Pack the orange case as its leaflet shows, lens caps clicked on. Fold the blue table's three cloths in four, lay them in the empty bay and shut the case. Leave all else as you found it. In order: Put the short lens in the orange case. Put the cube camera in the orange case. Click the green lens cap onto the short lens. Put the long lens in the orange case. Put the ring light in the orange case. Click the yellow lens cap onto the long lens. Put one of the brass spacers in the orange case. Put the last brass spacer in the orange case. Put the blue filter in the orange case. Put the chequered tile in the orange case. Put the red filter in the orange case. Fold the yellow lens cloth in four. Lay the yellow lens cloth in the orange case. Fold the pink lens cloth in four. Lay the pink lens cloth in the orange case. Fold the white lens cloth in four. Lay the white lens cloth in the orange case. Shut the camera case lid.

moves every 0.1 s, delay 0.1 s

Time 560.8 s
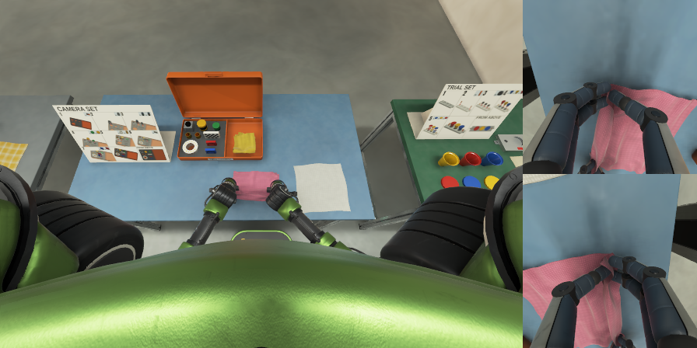C568 R514734311499600493491493401000t500493643i512507645m488506645e566651234 L462734315500600497498503600000t500507643i512492646m488493645e430648224 E500569

R499500492502500499500t500487503i500512502m500513502 L500500493501501500500t500513503i500489501m500488502
R499500492t500492502i500507501m500508501 L500500493t500507502i500493501m500493502
R500500492t500489502i500508501m500508501 L499500492t500509501i500492500m500492501
R500501492501500500500t500491501i500504500m500504500 L499501492500501500500i500496500m500496500
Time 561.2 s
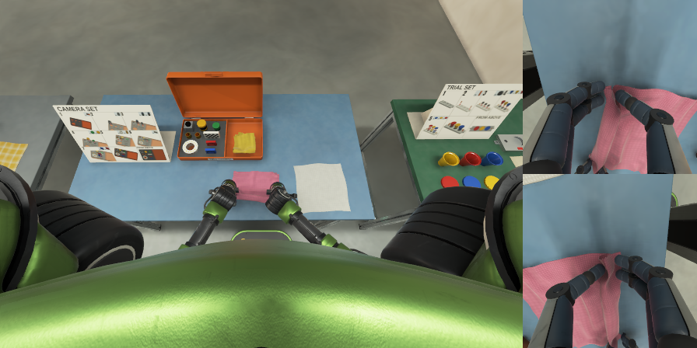C568 R514733309500600495491495401015t500484645i512516647m488516646e568650234 L462734313500600498499502600016t500517645i512484646m488484647e429648223 E500569

R500501492t500489501i500506500m500506500 L499501492t500510500i500494500m500494500
R500501492501500500500t500491501m500504500 L500501492500501500500t500508500
R500501493t500490500i500505500m500505500 L500501492500501500500t500509500i500495500m500494500
R500502493t500490500i500505500m500505500 L500500492t500508500i500495500m500495500
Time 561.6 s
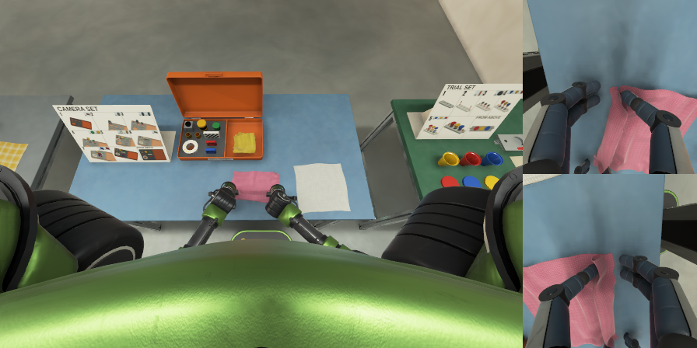C568 R514733307500600496491496400030t500474645i512522647m488522646e570650233 L462734311500600498500502600031t500526645i512478646m488478647e428647221 E500569

R500502493500500500500t500491500i500505500m500505500 L499500492500501500500t500508500i500495500m500495500
R500501492t500491500i500506500m500506500 L499500493500501500500t500508500i500494500m500494500
R500501492 L500500493
R500501492500500500500t500493500i500505500m500505500 L500500493500501500500t500506500i500495500m500495500
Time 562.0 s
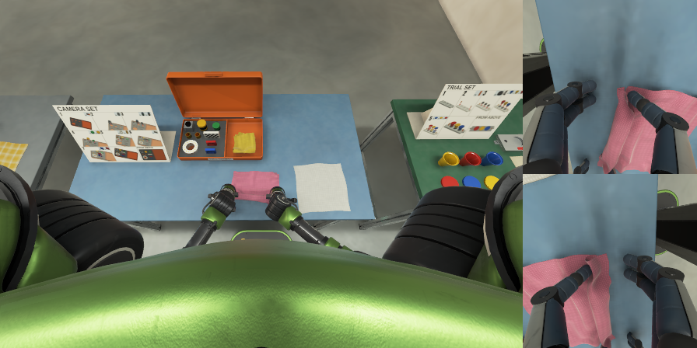C568 R514733304500600497491497400048t500464645i512529647m488529647e572649233 L462734308500600499502501600048t500536645i512471647m488471647e426646219 E500569

R500501492t500496500 L500500493t500503500
R500501492t500499501 L500500492500501500500
R500501492500500500500t500502501 L500500492500501500500t500499501
R500501492t500504501 L500500492t500498501
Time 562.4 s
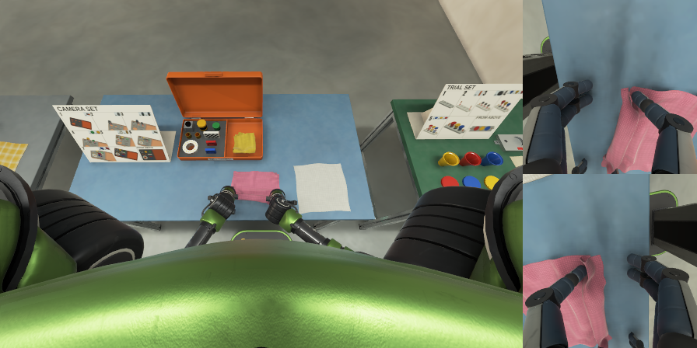C568 R513733302500600497491497400057t500459645i512532647m488532647e573649233 L462734306500600499502501600055t500540645i512468647m488468647e425645218 E500569

Rt500505500 L499500495500501500500t500497501
Rt500505500 Lt500496500
Rt500505500 Lt500496500
Rt500504500 L500501499t500496500
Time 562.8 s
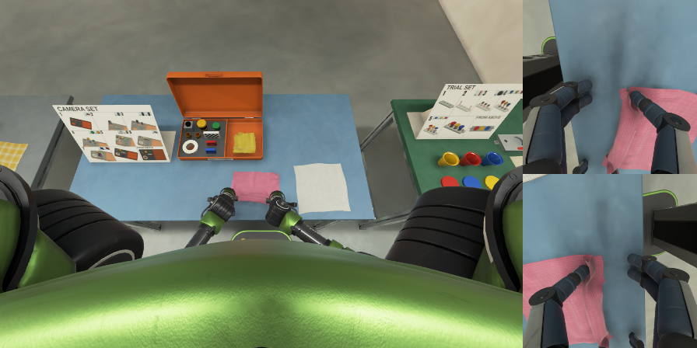C568 R513733301500600498491498400053t500463646i512533647m488533647e575649233 L462733305500600499503501600053t500537646i512467647m488467647e424645217 E500569

Rt500504500
hold
Lt500498499
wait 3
R501499500 L500498501
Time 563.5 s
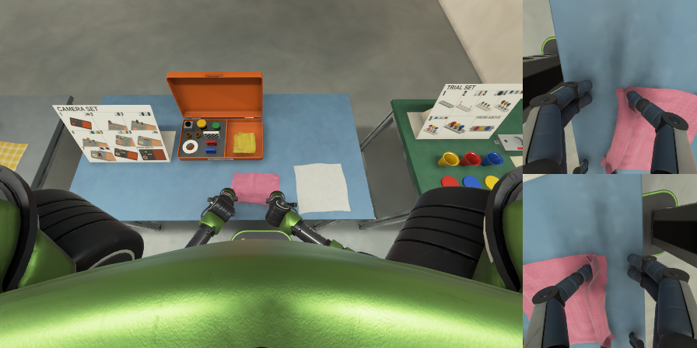C568 R513733301500600498491498400049t500467646i512533647m488533647e575649233 L461734304500600499504501600048t500533645i512467647m488467647e424645217 E500569

R501497501500499500500t500500499 L500496502
R501494503 L501493504t500501501
R500493505500499500500t500499500 L501492505
R500492506500499500500 L501491506
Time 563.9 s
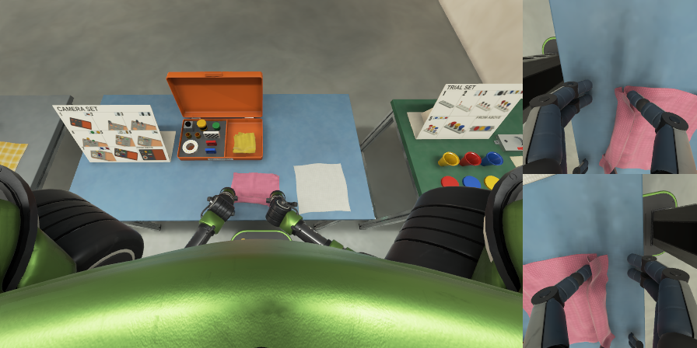C568 R514732301500600498492498400048t500467645i512533647m488533647e575648232 L462732305500600499504501600049t500533645i512467647m488467647e424645217 E500569

R500491507 L501491507
R500491508500499500500 L501491508
R500490510 L502490510
R499489513 L504489512
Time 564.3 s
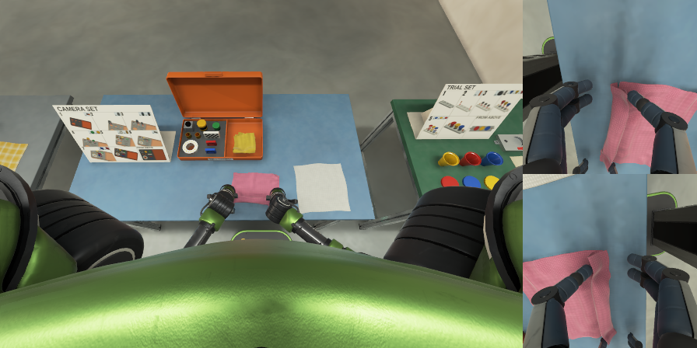C568 R513729304500600497493497400049t500466645i512533647m488533647e573649232 L462729308500600499503501600050t500534646i512467647m488467647e425645218 E500569

R498489516 L506489515
R498490518 L507490518
R498492521 L507492520
R500494524 L506495524
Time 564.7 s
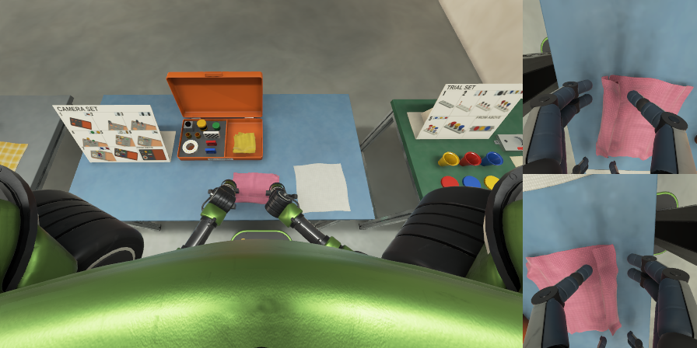C568 R513726309500600497493497400049t500466645i512533647m488533647e570650233 L464726313500600499504501600050t500534646i512467647m488467647e427647221 E500569

R501498527 L504498526
R502500529 L503500529
R502501529 L503501529
R502502526 L502502526
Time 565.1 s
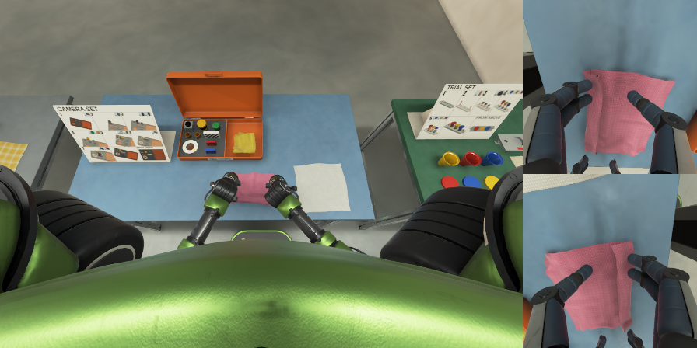C568 R513726317500600497493497400049t500466645i512533647m488533647e566651235 L465726320500600499504501600050t500534646i512467647m488467647e431649226 E500569

R502503520 L502502521
R501504514 L501504514
R501505509 L500505509
R500506506 L500506505
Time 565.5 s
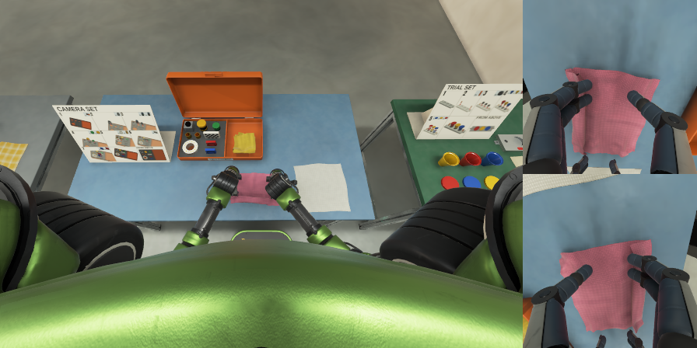C568 R514727323500600497493497400049t500466645i512533647m488533647e561652238 L465727327500600498503502600050t500534646i512467647m488467647e434651232 E500569

R500507504 L500507504
R501509502 L500509502
R500509501 L500509502
R500510501 L501509501
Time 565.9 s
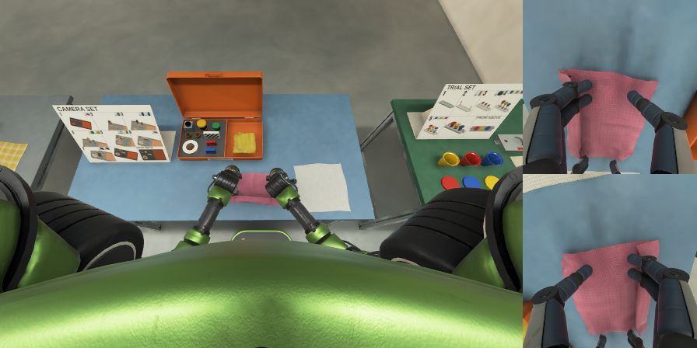C568 R514730325500600497493497400049t500466645i512533647m488533647e560652240 L465730328500600499503501600050t500534646i512467647m488467647e435651234 E500569

R500509500 L501509500
hold
hold
L500501499
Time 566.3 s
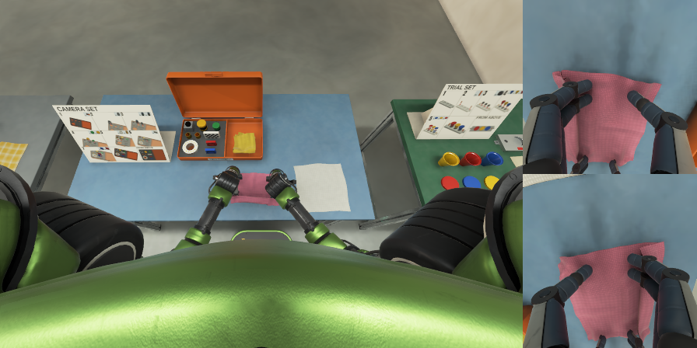C568 R514732325500600497493497400049t500466645i512533647m488533647e560652240 L466732328500600499503501600050t500534646i512467647m488467647e435651234 E500569

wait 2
R500500497499500500500t500502500i500498500m500499500 L500500497499500500500t500497500i500502500m500502500
R500500495498500500500t500507499i500494499m500495499 L500500495498500500500t500493498i500505499m500505499
R499500493497500500500t500502500i500498500m500499500 L500500493497500500500t500498500i500501500m500502500
R499500492496500500500t500510498i500492499m500492499 L499499492496500500500t500488497i500509498m500509498
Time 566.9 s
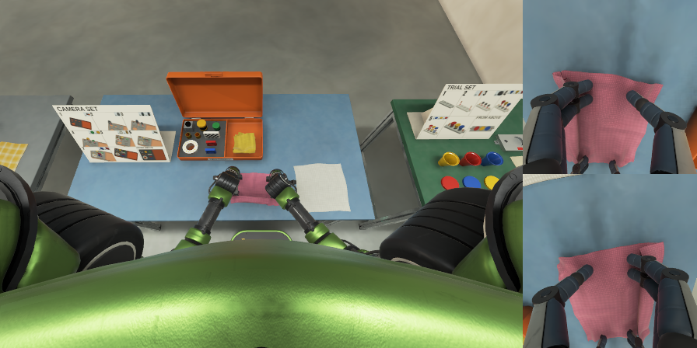C568 R514732324500600497493497400045t500469645i512531647m488531646e560652240 L466732328500600498503502600045t500531645i512469646m488469647e435651234 E500569

R499500492495500501500t500502500i500497500m500498500 L499499492496500500500t500478493i500518496m500518496
R500500493495500501500t500504500i500496500m500496500 L499500492496500500500t500469487i500525493m500525492
R500500494495500501500t500502501i500496500m500496500 L500500494496500500500t500476489i500521493m500522493
Rm500496501 L500501495t500489497i500512497m500513497
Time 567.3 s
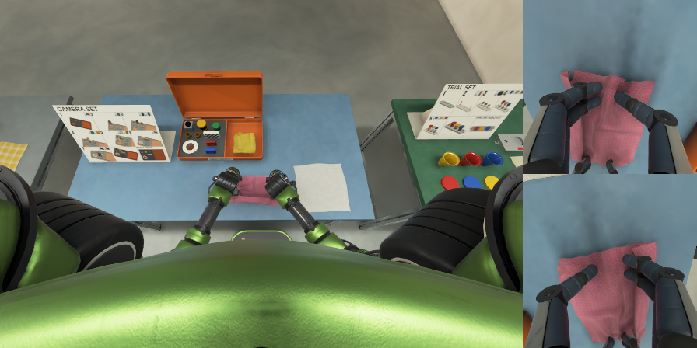C568 R513732322499600492493492401035t500474645i512526646m488527646e559652240 L465732326500600494504506600006t500509639i512486643m488486643e435651234 E500569

R499501497m500496501 L500501497498500500500t500520509i500486506m500485506
R500502498t500511497i500492498m500492498 L500502498t500521509
R500502498499500500500t500520492i500485495m500485495 Lt500519508
Rt500518493i500486496
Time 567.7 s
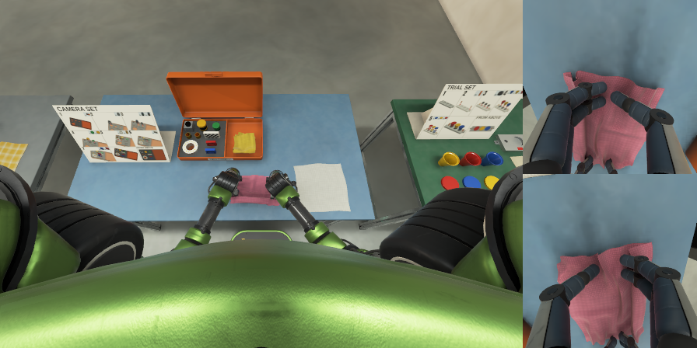C568 R513733321499599489493489401025t500479645i512521646m488521646e559652241 L465733325500600491504509600013t500514642i512484645m488484645e436651234 E500569

Rt500507498i500494499m500494499
Rt500498503i500500502m500501502
Rt500494505i500503503m500504503 Lt500501500
Rt500494504 Lt500501500
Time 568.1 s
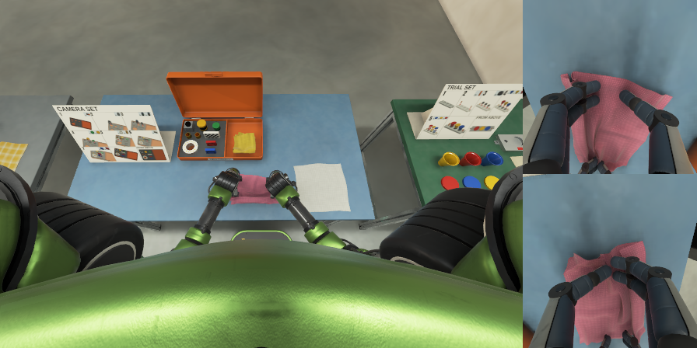C568 R513733321499599488493488401002t500492641i512510644m488512644e559652241 L465733325500600491503509600027t500522645i512479646m488478646e436651235 E500569

hold
Rt500498501 Lt500501500
Ri500501501
R500498499t500498501m500501501
R500496499501500500500t500495501i500504501m500504501 L500500499
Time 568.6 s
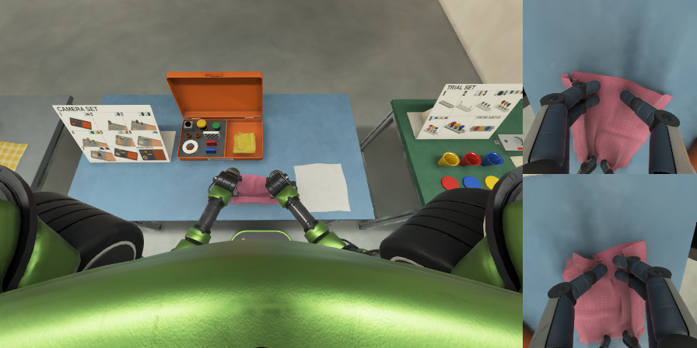C568 R513733321499599488493488401008t500488644i512513646m488514645e559652241 L465733325500600491503509600028t500523645i512479646m488478646e436651235 E500569

R500494499502500500500t500492502i500507501m500506501 L500501499
R500493500503500500500t500489501i500510500m500509500
R500493500504500499500t500493500i500507500m500505500 Lt500503500i500497500m500498500
R500494500504500499500t500493500i500507500m500506500 L500501498t500504501
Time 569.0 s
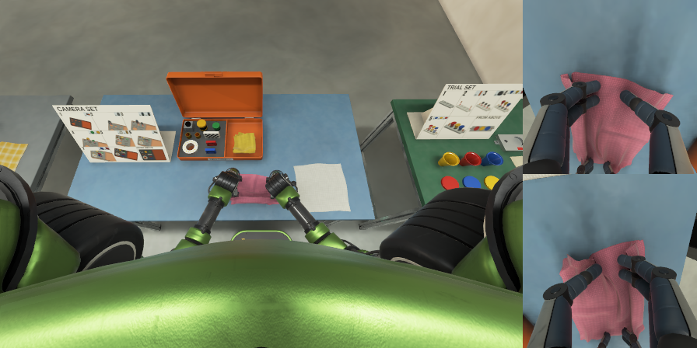C568 R513732321499600490493490401025t500478646i512520647m488521646e560652240 L465733325500600491503509600028t500523645i512479646m488478646e436651235 E500569

R500495500504500499500m500504500 Lt500506501i500496501m500496501
R500497502504500500500 L500501497501500500500t500506501
R500499503503500500500 L500501496t500508500i500496500m500496500
R499501506503500500500t500499500 L500501496t500508501
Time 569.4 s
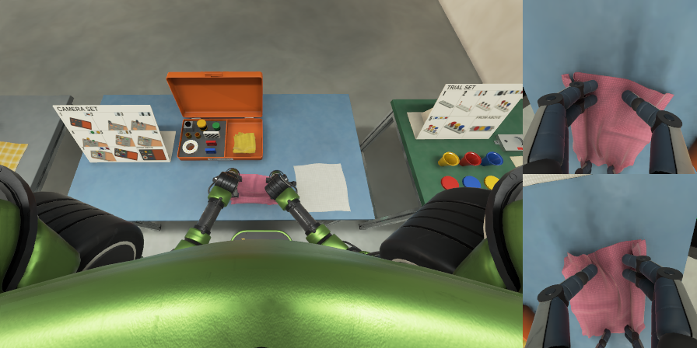C568 R513730322500600495493495400035t500474645i512526647m488525646e561652239 L465733324500600492503508600035t500526645i512475647m488475647e435651234 E500569

R499503507 L500501496501500500500t500509501i500496500m500496500
R498503507 L500501496i500497500
R499504505501500500500 L500502496t500508500i500496500m500496500
R499505502 L499502496
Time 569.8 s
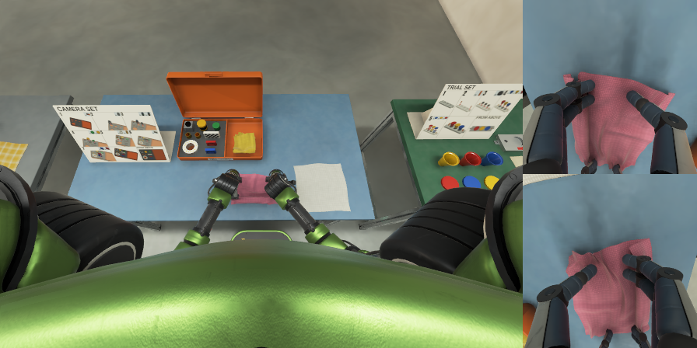C568 R513731324500600497493497400036t500473645i512526647m488526646e560652240 L465733323500600493503507600045t500533646i512471647m488471647e435651233 E500569

R500506501 L499501495500500500500t500507500i500496500m500496500
R500507500 L500501495501500500500t500506500m500496500
R500506500t500498500i500503500m500503500 L500501495
R500505500 Lt500504500i500501500m500501500
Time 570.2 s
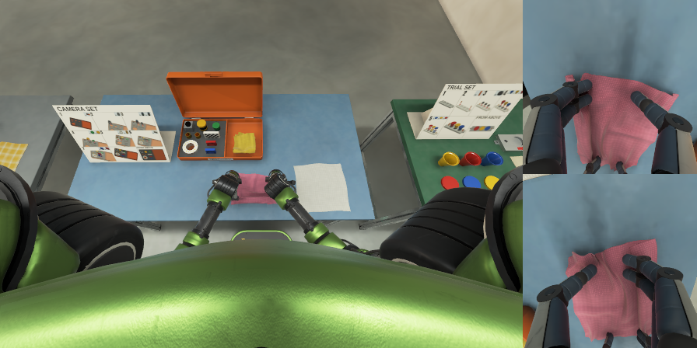C568 R513733324500600497493497400036t500473646i512526647m488526646e559652241 L465733322500600494503506600055t500539645i512467647m488467647e434651232 E500569

R500502501t500496500i500504500m500505500 Lt500496500i500504500m500504500
Rt500495500i500503500 Lt500489499i500507499m500508499
R500502501500500500500t500492500i500505500m500505500 Lt500483498i500510498m500511498
R501502501t500492500m500503500 Li500509498m500509498
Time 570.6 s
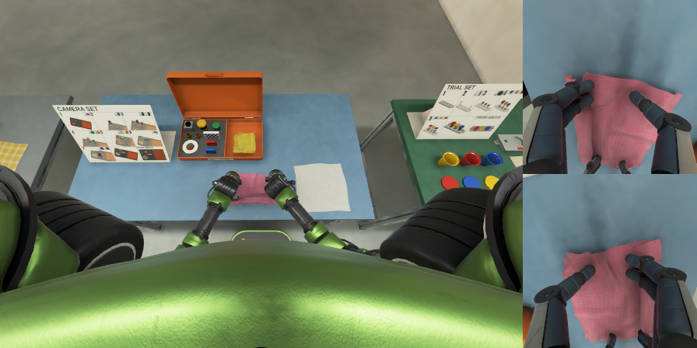C568 R513734325500600497493497400045t500469645i512531647m488531646e559652241 L465733322500600494503506600040t500531644i512473646m488473646e434651231 E500569

R501501501t500491501i500505500m500504500 Lt500494499i500506499m500506499
R501501501500500500500t500492501m500503500 Lt500505502i500494502m500494502
Rt500491501i500505500m500505500 Lt500510502i500488502m500488502
Rt500492500
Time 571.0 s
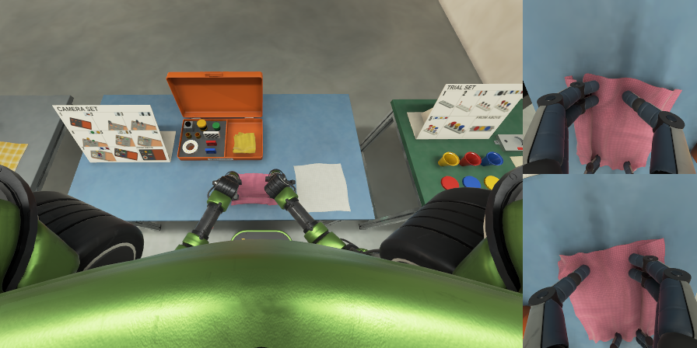C568 R513733325500600498493498400056t500462645i512535647m488534646e559652241 L465733322500600494503506600036t500527644i512475646m488475646e434651231 E500569

R501502501t500492500i500505500m500505500 Lt500507501
R501502501500500500500 Lt500505501
R501501501t500494500i500505500m500505500 Lt500505501
R501501501
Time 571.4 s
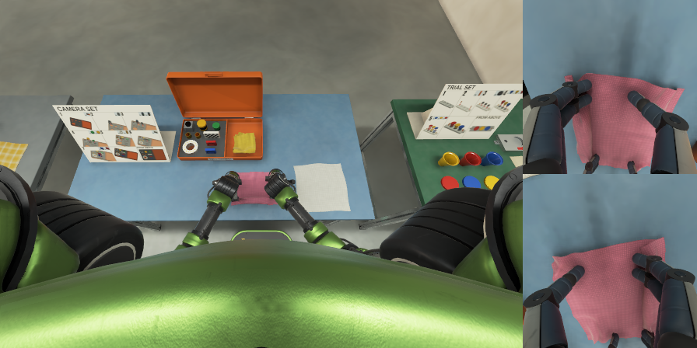C568 R513734326500600499493499400069t500454645i512540647m488540646e559652242 L465733322500600494503506600051t500535646i512466647m488467647e434651231 E500569

Rt500494500i500505500m500505500 Lt500503500
R500501501
R500501501t500494500i500505500m500505500 Lm500499500
R500501501t500496500
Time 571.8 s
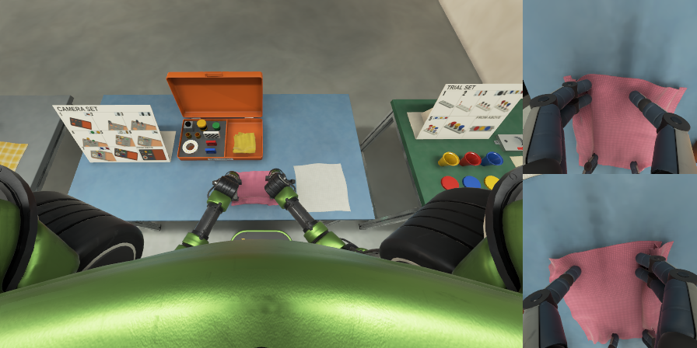C568 R513734326500600499493499400078t500449645i512544647m488544646e559652242 L465733322500600494503506600053t500537645i512466647m488467647e434651231 E500569

R501501501t500495499i500506500m500505500 Lt500501500
R501501501 Lm500499500
Ri500505500 Lt500500501
Rt500502500 Lm500499500
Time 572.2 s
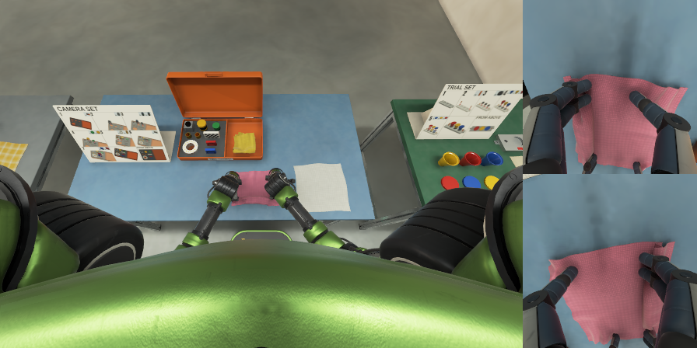C568 R513734327500600498493498400087t500444645i512549647m488549647e558652242 L465733322500600494503506600053t500537645i512466647m488466647e434651231 E500569

Rt500504501i500503500
Rt500504501 Lt500500499
Rt500504501
Ri500499500
R500501499500500500500t500503501 Lt500499500m500501500
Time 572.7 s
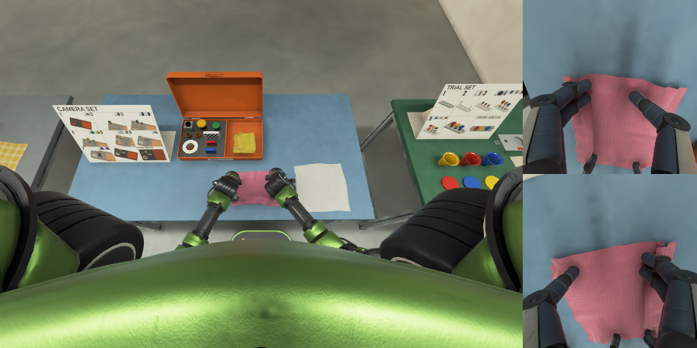C568 R513734327500600499493499400086t500448645i512552647m488550646e558652242 L465733322500600494503506600053t500536645i512466647m488466647e434651231 E500569

hold
Rt500503500i500499500 Lt500499501
Rt500503500
R500500499
R500498499
R500495499
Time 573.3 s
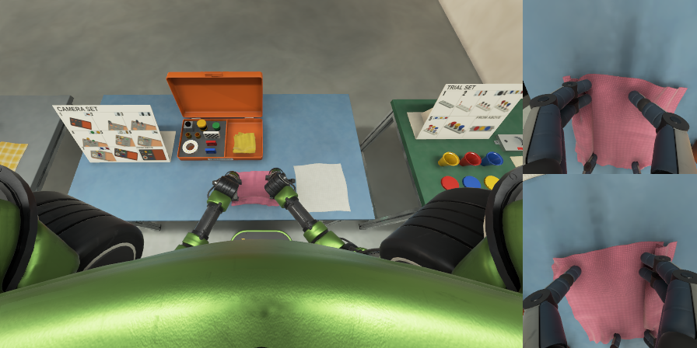C568 R513734327500600499493499400083t500450646i512551647m488550646e558652242 L465733322500600494503506600052t500535646i512466647m488466647e434651231 E500569

R500493499
R500493499t500499500i500499500
R500494499500499500500
Rt500500499m500499500
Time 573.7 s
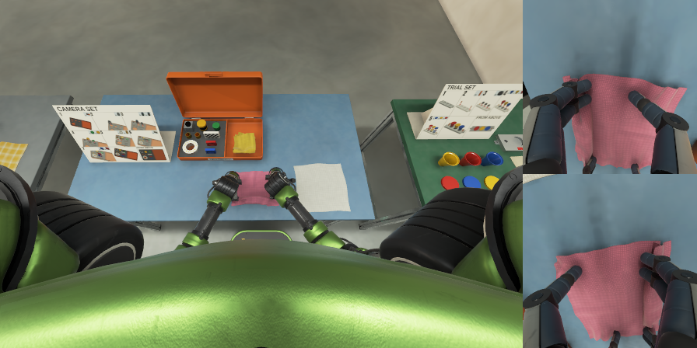C568 R513732327500600499493499400082t500451646i512550647m488550646e559652241 L465733322500600494503506600052t500535646i512466647m488466647e434651231 E500569

R500497499t500505500i500497500m500496500
R500498498500499500500t500504500i500495500m500495500
R500499497t500501500i500499500m500499500
R500499496500499500500t500505500i500496500m500496500 Lt500499500
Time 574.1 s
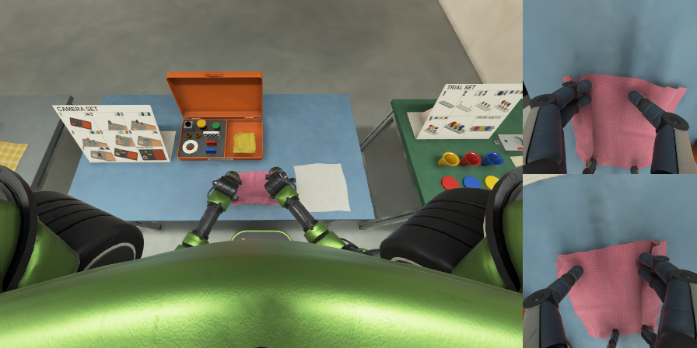C568 R513731327500600499494499400077t500453645i512548647m488547646e559652241 L465733322500600494503506600052t500535646i512466647m488466647e434651231 E500569

R500500495500498500500t500503500i500496500
R499499495t500504500i500497500
R499500494
R499499494500499500500t500504500i500495500m500495500
